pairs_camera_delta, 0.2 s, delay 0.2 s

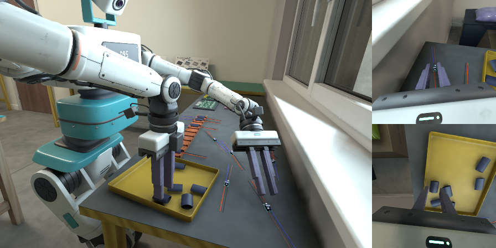R -58 166 522, -3 94 34, 44 -29 85, 36. L 212 173 527, 6 86 -50, -99 0 -11, 22. Base. Camera 378, 3 -94 -34

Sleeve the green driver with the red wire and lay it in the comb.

R: position x=-2 y=+19 z=+6 | L: position x=+0 y=+23 z=-6 | base forward=+0 left=+0 turn_left=+0.0
